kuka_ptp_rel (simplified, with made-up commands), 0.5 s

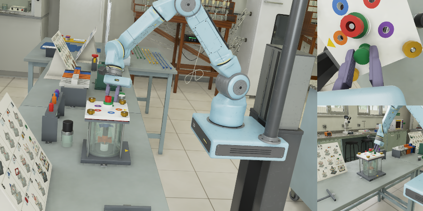R joints -12 35 -18 106 37 54 52, 580 63 997, 13 40 -91, 95 -31 0, 24. Torso joints 564. Base. Camera 664 1474 1421, -19 -94 -29, -98 16 12

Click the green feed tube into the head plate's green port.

PTP_REL {A1 -0.09, A2 -0.33, A3 -0.10, A4 -0.07, A5 -0.37, A6 0.33, A7 0.23}
GRIP(34.1)
SET_torso({t1 0.9})
